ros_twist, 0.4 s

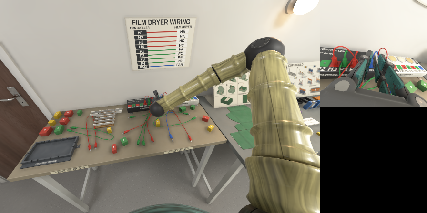R 828 -236 119, 88 -33 -33, -35 -94 0, 18. Base. Head -17 38. Camera 133 -25 611, 75 -23 -61, -29 -96 0

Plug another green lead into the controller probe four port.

twist: {linear: {x: -0.075, y: 0.022, z: 0.035}, angular: {x: 0.35, y: 1.04, z: 0.12}}
gripper: {position: 0.018}
cmd_vel: {linear: {x: 0.000, y: 0.000}, angular: {z: 0.000}}
head: {pan: 0.00, tilt: 0.00}
